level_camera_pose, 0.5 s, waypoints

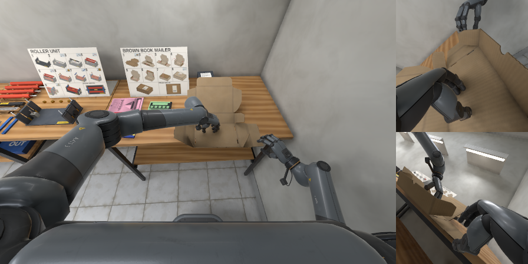R 334 616 362, -39 65 66, -33 -76 55, 40, tips 16 18 123, 26 75 125, 6 75 124, -15 76 121. L 65 625 467, -12 99 6, -96 -10 -25, 40, tips 17 -19 124, 26 -75 125, 6 -75 125, -15 -75 121. Base. Head 0 54. Camera 648, 0 81 59, 100 0 0
R583654341461565566467424555040t500500500i500500500m500500500r500500500 L516656367488599506404490475040t500500500i500500500m500500500r500500500 B500500500 E500500

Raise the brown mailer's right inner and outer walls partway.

R584658347461565566467424556040t501500500 L516659367487599506404488475046t501500500i501487501
